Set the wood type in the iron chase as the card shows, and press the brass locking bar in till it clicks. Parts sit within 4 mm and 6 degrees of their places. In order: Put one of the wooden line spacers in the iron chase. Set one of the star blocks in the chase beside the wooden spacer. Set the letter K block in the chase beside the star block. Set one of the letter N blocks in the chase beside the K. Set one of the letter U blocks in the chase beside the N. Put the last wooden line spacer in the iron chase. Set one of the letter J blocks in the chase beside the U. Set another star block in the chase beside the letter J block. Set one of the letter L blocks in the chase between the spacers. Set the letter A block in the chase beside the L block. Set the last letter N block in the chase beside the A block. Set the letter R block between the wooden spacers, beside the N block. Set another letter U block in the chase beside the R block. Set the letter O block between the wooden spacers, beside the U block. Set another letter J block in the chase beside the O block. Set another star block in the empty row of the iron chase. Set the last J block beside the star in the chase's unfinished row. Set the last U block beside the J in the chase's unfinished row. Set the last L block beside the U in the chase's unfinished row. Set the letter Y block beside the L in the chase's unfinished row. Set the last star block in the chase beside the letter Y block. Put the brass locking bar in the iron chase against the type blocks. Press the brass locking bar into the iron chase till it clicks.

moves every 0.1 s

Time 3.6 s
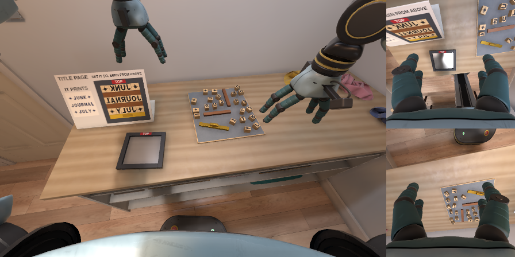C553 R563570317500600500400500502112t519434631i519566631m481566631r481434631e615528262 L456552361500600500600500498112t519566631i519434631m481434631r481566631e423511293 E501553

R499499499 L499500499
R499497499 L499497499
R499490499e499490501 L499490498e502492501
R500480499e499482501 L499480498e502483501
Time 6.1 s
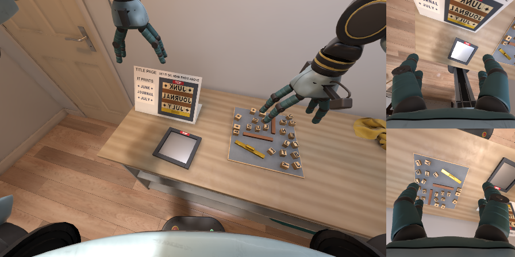C553 R563570317500600500400500502112t519434631i519566631m481566631r481434631e615528262 L456552361500600500600500498112t519566631i519434631m481434631r481566631e423511293 E501553

B506487577
L499499498 B506488573
B505488569
B505489563
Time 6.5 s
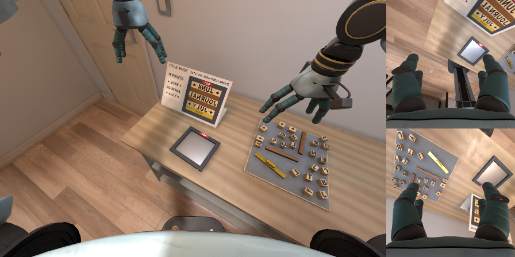C553 R563570317500600500400500502112t519434631i519566631m481566631r481434631e615528262 L456552361500600500600500498112t519566631i519434631m481434631r481566631e423511293 E501553

B504490555
B503492546
B502494536
B502495526
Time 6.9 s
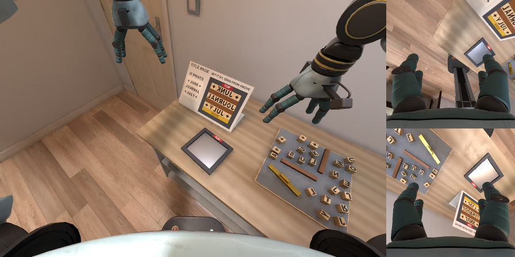C553 R563570317500600500400500502112t519434631i519566631m481566631r481434631e615528262 L456552361500600500600500498112t519566631i519434631m481434631r481566631e422511293 E501553

B501497515
hold
hold
hold
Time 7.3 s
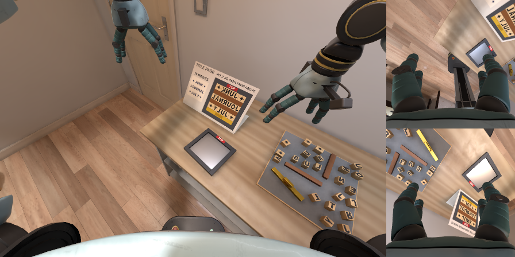C553 R563570317500600500400500502112t519434631i519566631m481566631r481434631e615528262 L456552361500600500600500498112t519566631i519434631m481434631r481566631e422511293 E501553

hold
hold
E495500
E473498
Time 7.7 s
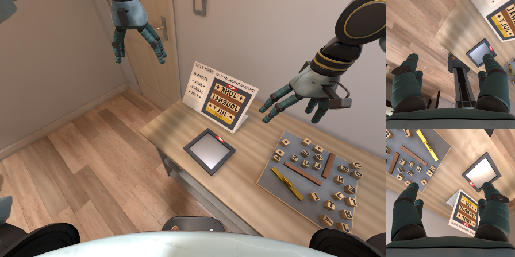C553 R563570317500600500400500502112t519434631i519566631m481566631r481434631e615528263 L456552361500600500600500498112t519566631i519434631m481434631r481566631e422511293 E501553

E441495
E409492
E390490
E390490
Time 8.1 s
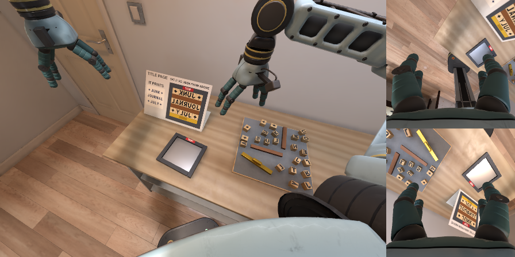C551 R526571335500600500407500464112t519434631i519566631m481566631r481434631e595529304 L411552336500600500593500536112t519566631i519434631m481434631r481566631e405511260 E479551

E409492
E442495
hold
hold
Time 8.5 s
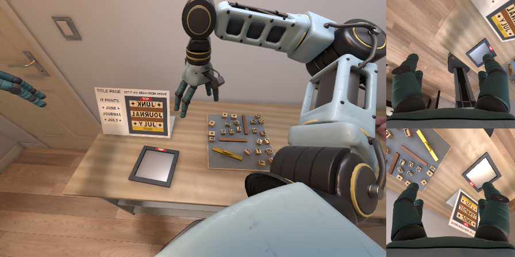C550 R499571339500600500419500442112t519434631i519566631m481566631r481434631e573529327 L387553310500600500581500558112t519566631i519434631m481434631r481566631e401512236 E464550

hold
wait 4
R501501499499501501500
R504505500498502503500
R509511502495504505500e513521499
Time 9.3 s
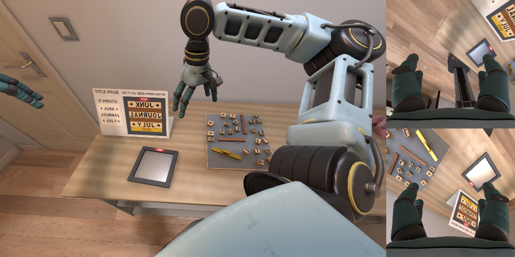C550 R498572339499600499419498442112t519434631i519566631m481566631r481434631e574530327 L387553310500600500581500559112t519566631i519434631m481434631r481566631e401512235 E464550

R517518505493508507500e521532496
R526523508492513508500e530540490
R538527511492517508500e538539480
R551529514494521506500e544534468
